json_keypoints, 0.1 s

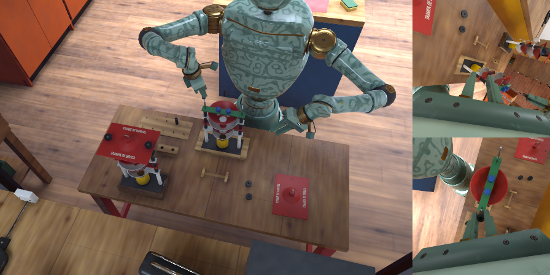R 433 -144 370, -17 21 -96, 78 62 0, 14. L 445 172 281, 25 -64 -73, 26 -68 69, 24. Base. Camera 1258 235 1365, -52 -24 -82, -38 93 -3
{"right": {"points": [454.2, -169.3, 485.1, 420.1, -154.3, 369.8, 446.9, -133.0, 369.7]}, "left": {"points": [416.0, 248.8, 368.0, 451.3, 156.9, 295.9, 439.7, 186.7, 265.6]}, "base": [0.0, 0.0, 0.000]}

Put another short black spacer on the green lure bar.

{"right": {"points": [449.0, -168.3, 479.3, 416.9, -151.8, 364.0, 439.9, -133.4, 363.9]}, "left": {"points": [415.7, 248.9, 368.0, 451.0, 156.9, 296.0, 439.5, 186.8, 265.7]}, "base": [0.1, 0.2, -0.001]}
